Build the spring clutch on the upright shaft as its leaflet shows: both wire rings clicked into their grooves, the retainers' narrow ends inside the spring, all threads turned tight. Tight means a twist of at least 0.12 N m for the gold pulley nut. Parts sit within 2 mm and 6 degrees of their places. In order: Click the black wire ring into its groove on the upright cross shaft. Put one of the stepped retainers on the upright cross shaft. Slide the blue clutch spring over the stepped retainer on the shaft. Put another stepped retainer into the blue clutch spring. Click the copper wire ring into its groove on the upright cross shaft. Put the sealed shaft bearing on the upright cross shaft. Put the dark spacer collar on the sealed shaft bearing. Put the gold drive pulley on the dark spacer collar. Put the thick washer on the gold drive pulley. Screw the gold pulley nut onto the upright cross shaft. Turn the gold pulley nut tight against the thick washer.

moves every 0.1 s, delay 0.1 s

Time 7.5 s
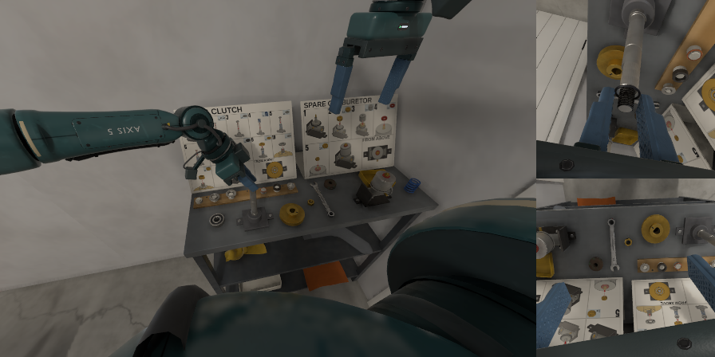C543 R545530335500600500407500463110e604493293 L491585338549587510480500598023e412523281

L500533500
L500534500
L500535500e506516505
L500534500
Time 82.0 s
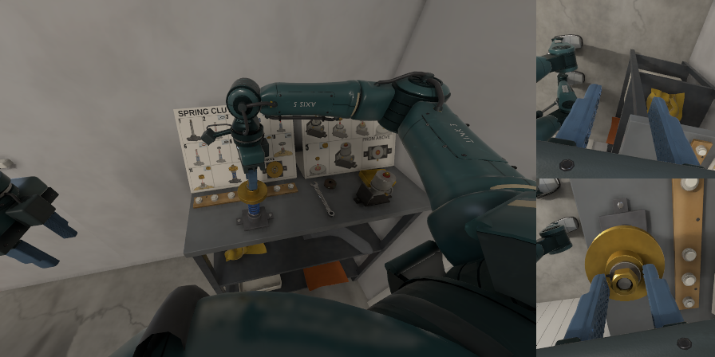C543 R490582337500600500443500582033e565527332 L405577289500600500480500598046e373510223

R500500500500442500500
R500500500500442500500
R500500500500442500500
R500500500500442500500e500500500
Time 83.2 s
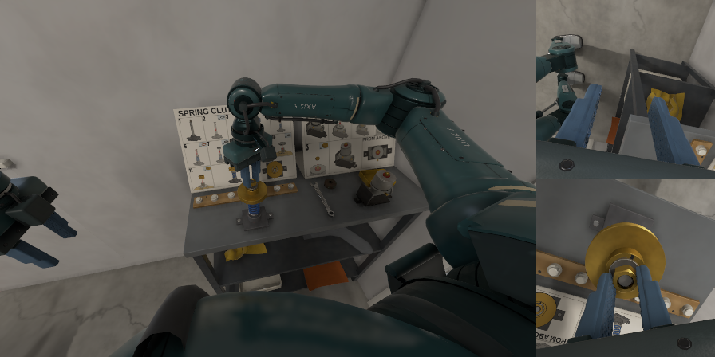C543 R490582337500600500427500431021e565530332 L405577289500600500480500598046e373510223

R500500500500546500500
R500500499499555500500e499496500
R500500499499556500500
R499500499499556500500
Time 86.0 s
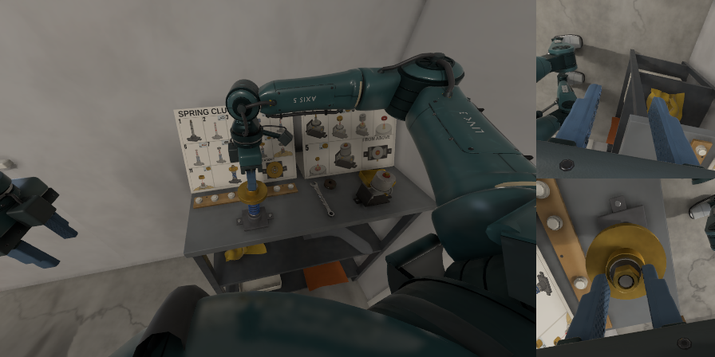C543 R490582337501600500516500401033e564520330 L405577289500600500480500598046e373510223

hold
hold
R500500500500475500500
R500500500500451500500
R500500500500443500500
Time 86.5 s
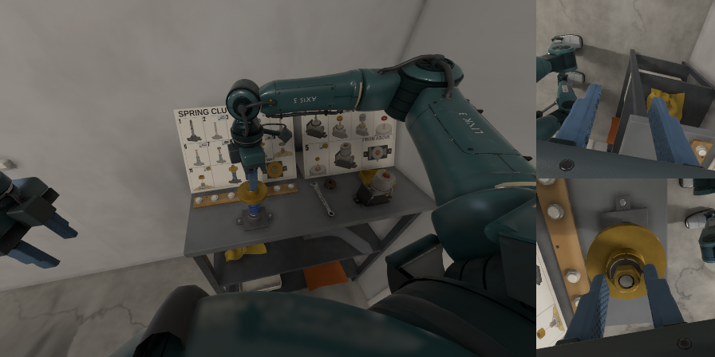C543 R490582337501600500551499414033e565522331 L405577289500600500480500598046e373510223

R500500500501442501500e501503500
R500501500501442500500
R500500500501442500500
R500500500500442500500
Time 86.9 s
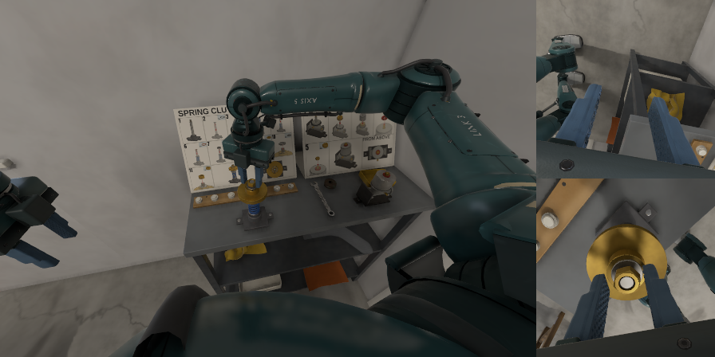C543 R490582337500600500599500484033e565523331 L405577289500600500480500598046e373510223

R500500500500442500500
R500500500500442500500e501501500
R500500500501442500500
R500500500501442500500
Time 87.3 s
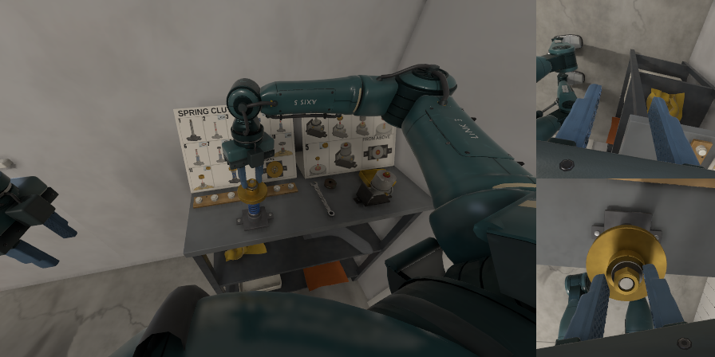C543 R490582337500600500575500566033e565524331 L405576289500600500480500598046e373510223

R500500500500442500500
R500500500500442500500
R500500500500442500500
R500500500501442500500e501500500
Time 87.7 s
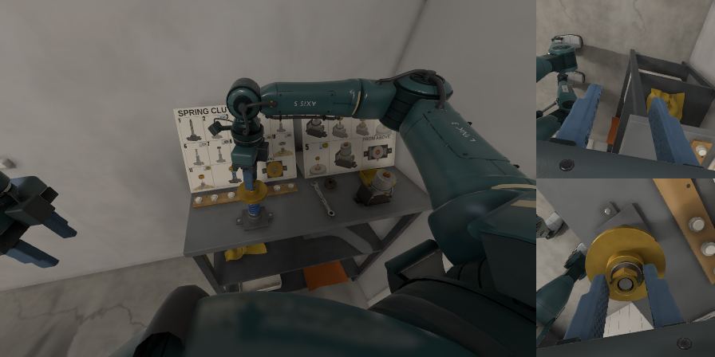C543 R490582337500600500496500600033e565527332 L405576289500600500480500598046e373510223

R500500500501442500500
R500500500500442500500
R500500500500442500500
R500500501500442500500
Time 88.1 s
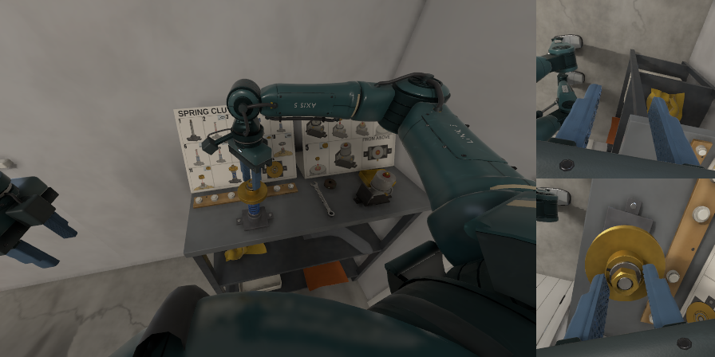C543 R490582337500600500414500551033e565528332 L405577289500600500480500598046e373510223

R500500500500442500500
R500500500501442500500e500500500
R500500500501442500500
R500500500500442500500
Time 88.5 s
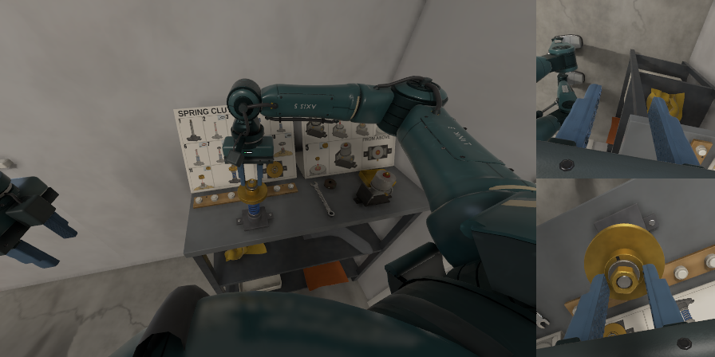C543 R490582337500600500403500477033e565529332 L405577289500600500480500598046e373510223

R500500500500446500479
R500500500500467500500
R500500500500488500500
hold
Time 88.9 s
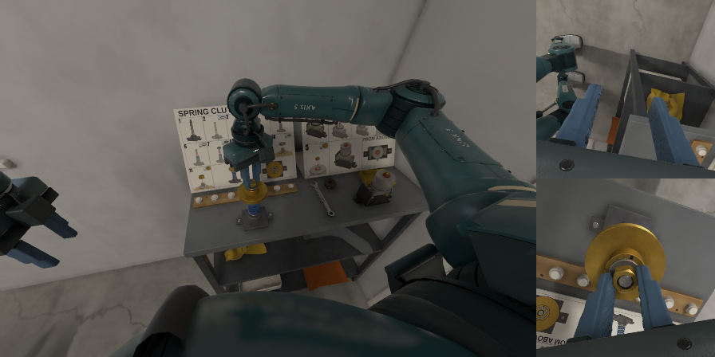C543 R490582337500600500427500431021e565530332 L405577289500600500480500598046e373510223

R500500500500504500500
R500500500500524500500
R500500500500545500500e499496500
R500500500500555500500
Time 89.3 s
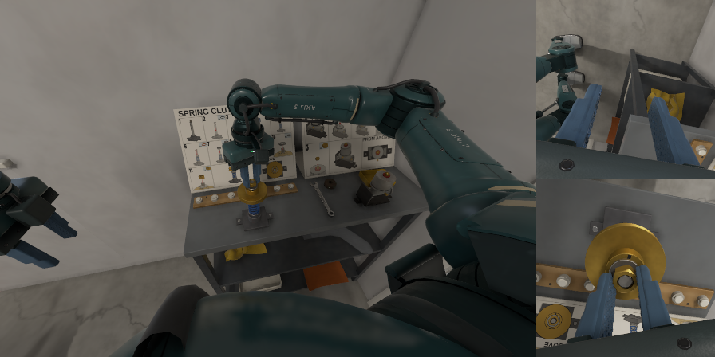C543 R490583337500600500404500471021e565531332 L405577289500600500480500598046e373511223

R499500499500556500500
R499500499499556500500e501495499
R499500499499556500500
R499500499499556500500
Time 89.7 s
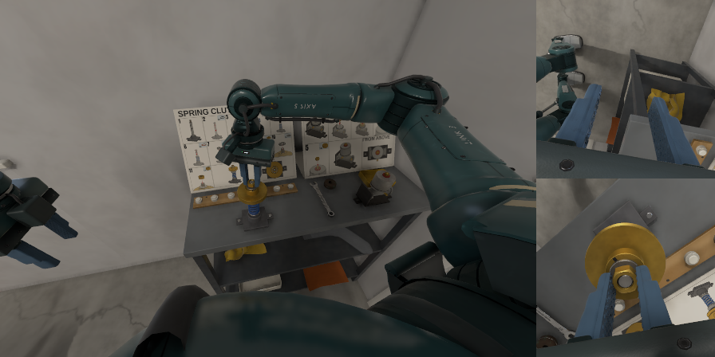C543 R490582337501600500410500544021e565527332 L405576289500600500480500598046e373510223

R498500499499556501500
R498500499499557501500
R498500500499557501500
R498500500499556501500
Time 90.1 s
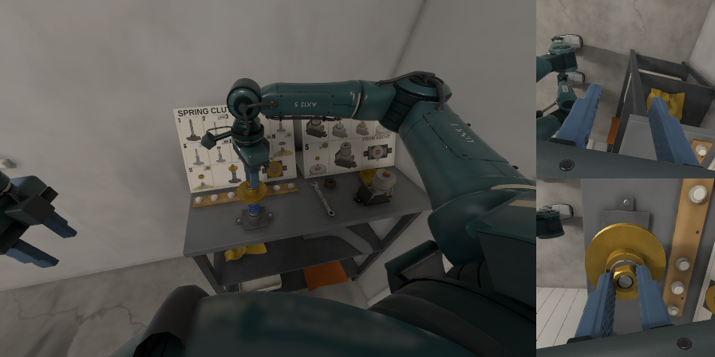C543 R491582337501600500474500597021e565527332 L405576289500600500480500598046e373510223

R498500500500556501500e498495500
R498500500500556501500
R498500501500556501500
R498500501500556501500
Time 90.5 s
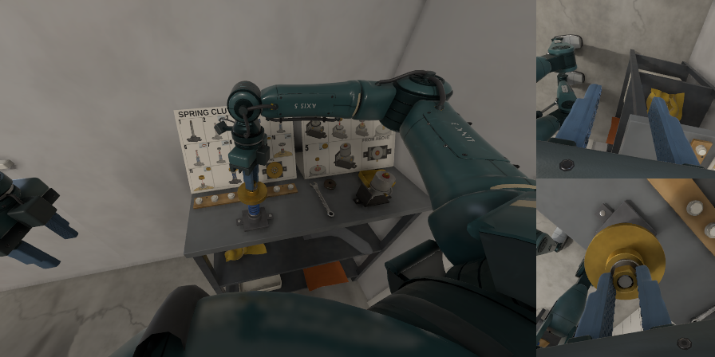C543 R491583337501600500556499583021e565526332 L405577289500600500480500598046e373511223

R498500501500557501500e499495499
R498500501500557501500
R498500501500556501500
R498500502500556501500
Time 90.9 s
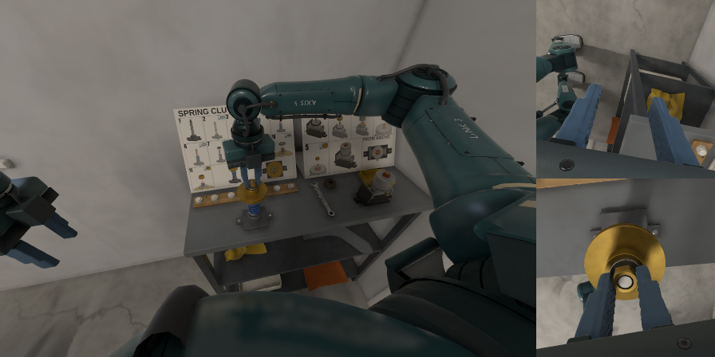C543 R490582337501600500599499512021e565524331 L405577289500600500480500598046e373510223

R498500502500556501500e500494499
R499500502500557501500
R499500502500557501500
R499500501500556501500
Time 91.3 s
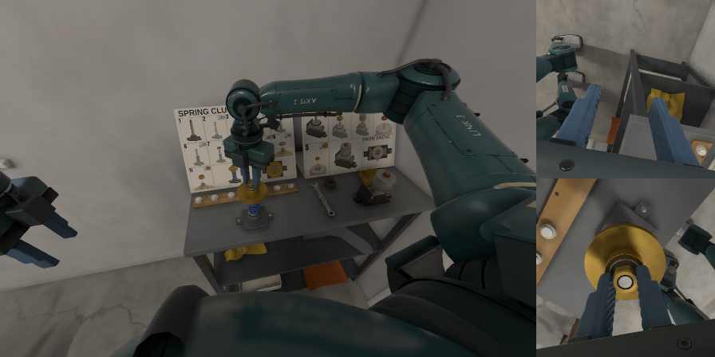C543 R490582337501600500567499425021e565522331 L405577289500600500480500598046e373510223

R499500501500554501500
R500500501500541501500
R500500501500526501512e500495499
R500500501500513500500
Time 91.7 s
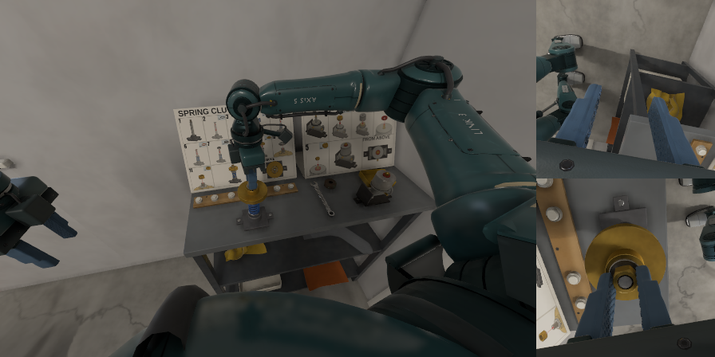C543 R490582337500600500519500402027e565521331 L405577289500600500480500598046e373510223

R500500500500504500500
hold
R500500500
hold
hold
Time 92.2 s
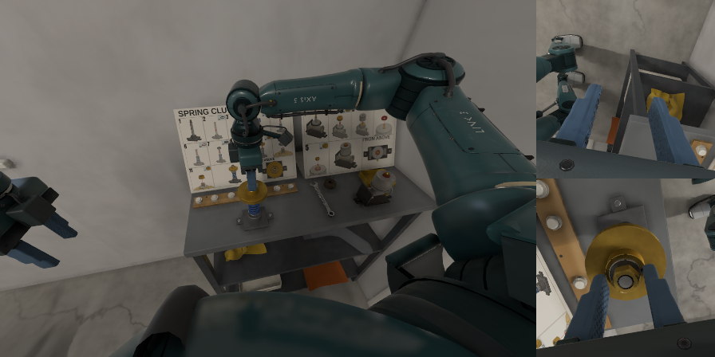C543 R490582337500600500518500402033e565520330 L405577289500600500480500598046e373510223

R500500500500476500500
R500500500500451500500
R500500500500443500500
R500500500501442500500
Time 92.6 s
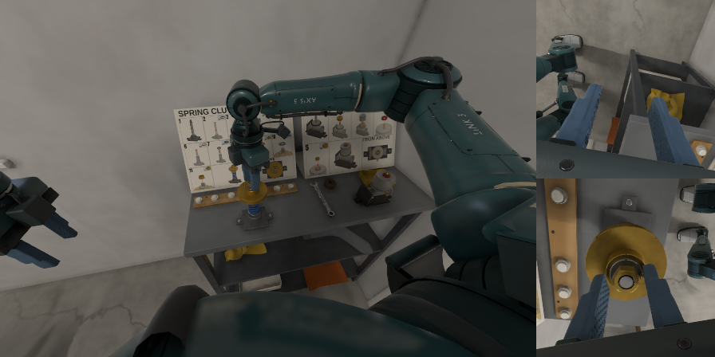C543 R490582337500600499569499427033e565522331 L405577289500600500480500598046e373510223

R500500500501442500500
R500500500500442500500e501501500
R500500500500442500500
R500500500501442500500
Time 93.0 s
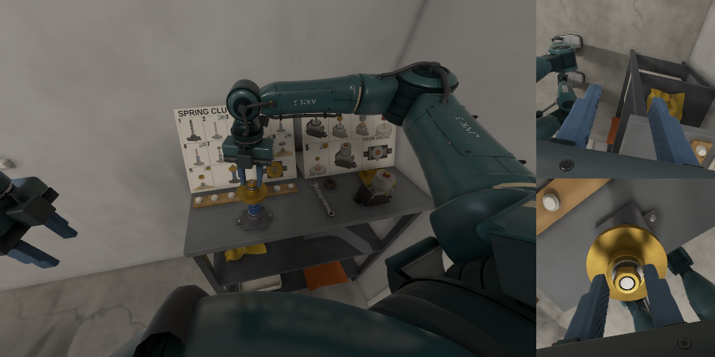C543 R490582337500600500598500518033e565524331 L405577289500600500480500598046e373510223

R500500500501442500500
R500500500500442500500
R500500500500442500500
R500500500500442500500e502501500
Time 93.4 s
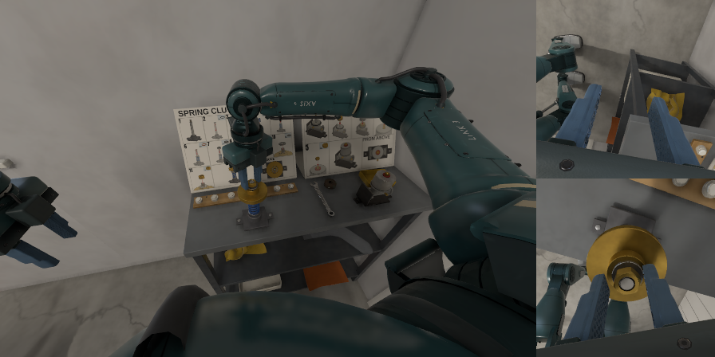C543 R490582337500600500549500587033e565526331 L405577289500600500480500598046e373510223

R500500500500442500500
R500500500501442500500
R500501500500442500500
R500500500500442500500
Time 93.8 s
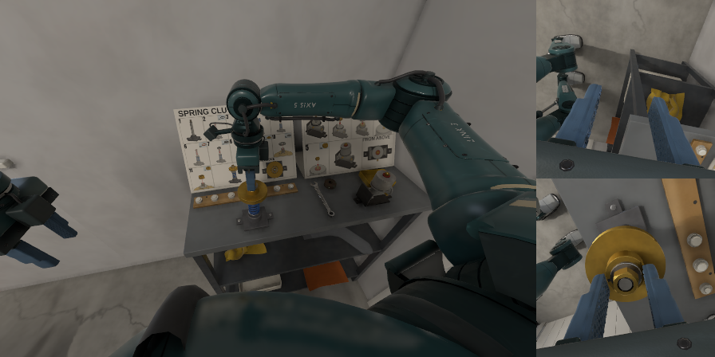C543 R490582337500600500474500597033e565527332 L405577289500600500480500598046e373510223

R500500500500442500500
R500500500501442500500e500500500
R500500501501443500500
R500500500500443500500
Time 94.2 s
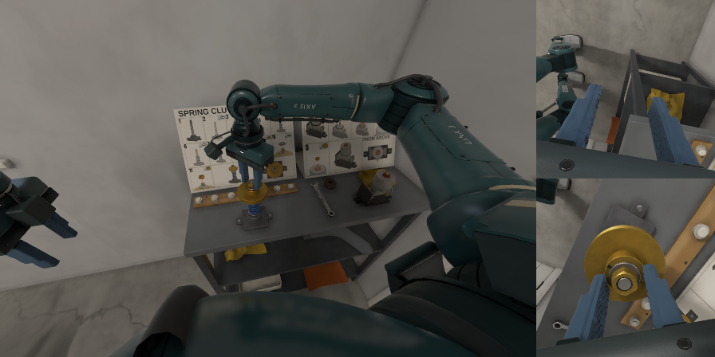C543 R490582337500600500405500532033e565528332 L405577289500600500480500598046e373510223

R500501500500442500500
R500500500500442500500
R500500500500442500500e500500500
R500500500501446500479
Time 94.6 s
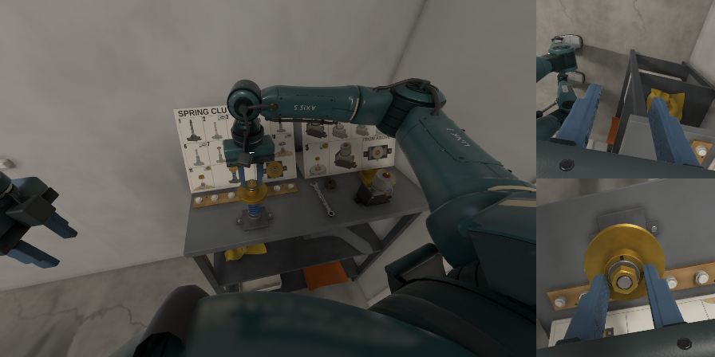C543 R490583337500600500415500447033e565530332 L405577289500600500480500598046e373510223

R500500500501466500500
hold
hold
R500500500500504500500
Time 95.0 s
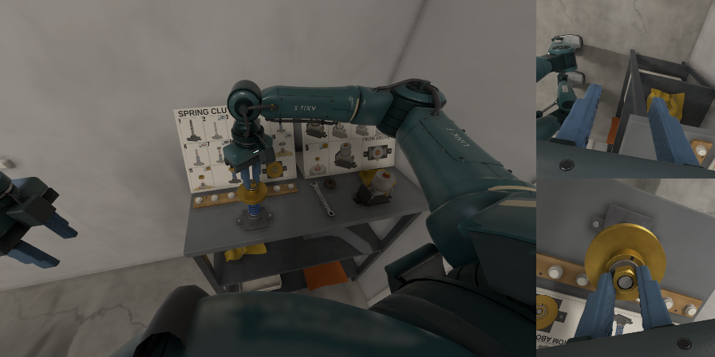C543 R490583337500600500427500432021e565530332 L405577289500600500480500598046e373510223

R500500500499524500500
R500500500499545500500
R500500500499554500500
R499500500499556500500
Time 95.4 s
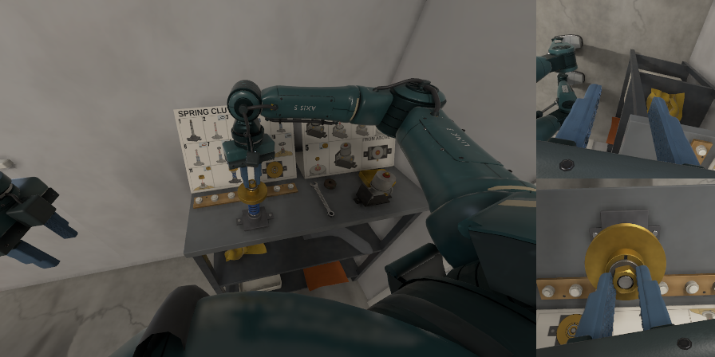C543 R490583337500600500400500492021e565530332 L405577289500600500480500598046e373510223

R499500499499557500500e499496500
R499500499499556500500
R499500499499556501500
R498500500500556501500e501495499
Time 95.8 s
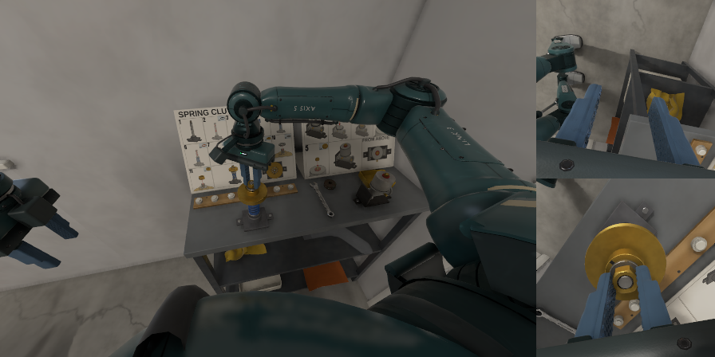C543 R491583337500600500421500562021e565529332 L405577289500600500480500598046e373511223

R498500500500556500500
R498500500499557501500
R498500500500557501500
R498500500500556501500
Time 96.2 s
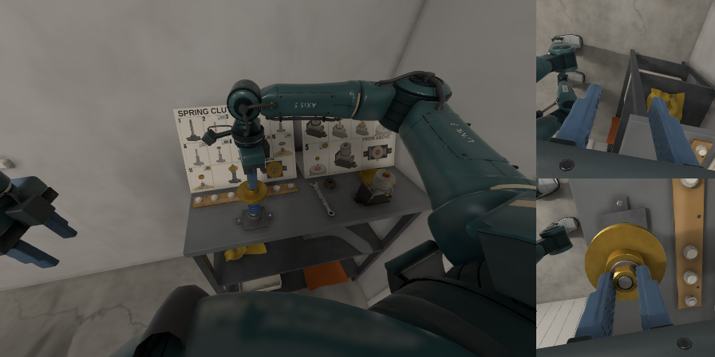C543 R491582337501600500496500600021e565527332 L405576289500600500480500598046e373510223

R498500500500556501500
R498500501500556501500e500493499
R498500501500556501500
R498500501500556501500
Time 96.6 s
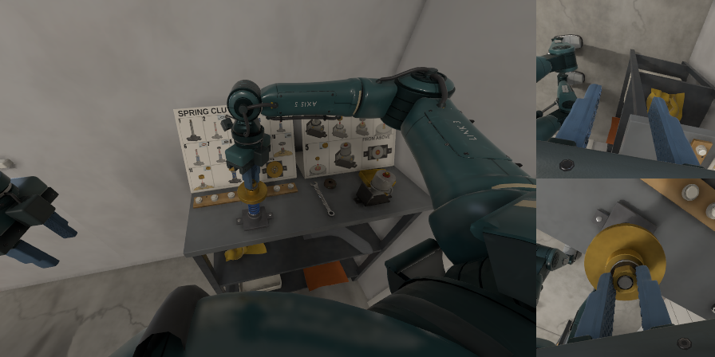C543 R491582337501600500579500561021e565525331 L405576289500600500480500598046e373510223

R498500501500557501500
R498500501500557501500
R498500501500556501500
R498500502500556501500
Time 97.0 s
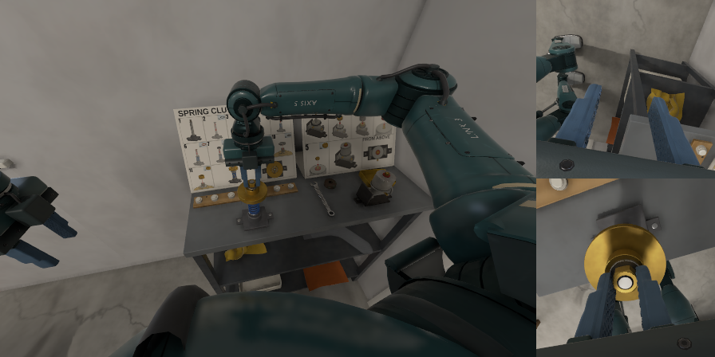C543 R490582337501600500598499480021e565524331 L405576289500600500480500598046e373510223

R499500502500557501500e500494499
R499500501500557501500
R499500501500556501500
R499500501500554501500
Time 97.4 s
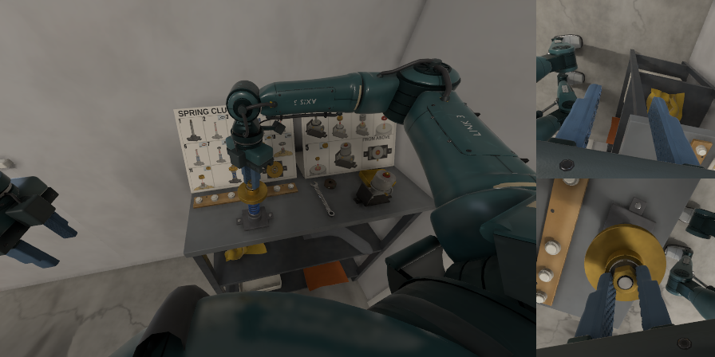C543 R490583337501600500558500419021e565522331 L405577289500600500480500598046e373510223

R499500501500541501500
R500500501500526501512
R500500501500513501500
hold
